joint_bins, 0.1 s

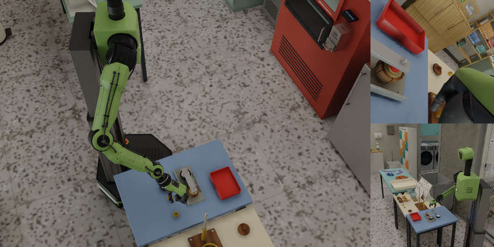R joints -32 49 82 -21 36, 291 -544 91, -2 -37 -93, 99 -10 2, 26, tips 15 19 124, 15 75 125, 6 43 74, -10 40 65. Torso joints 903. Base. Camera 302 -1341 1882, 1 57 -82, 100 -2 0

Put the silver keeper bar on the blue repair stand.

129 123 135 125 112 68 128 128 128 128 128 128 128 128 128 128 128 128 128 128 128 128
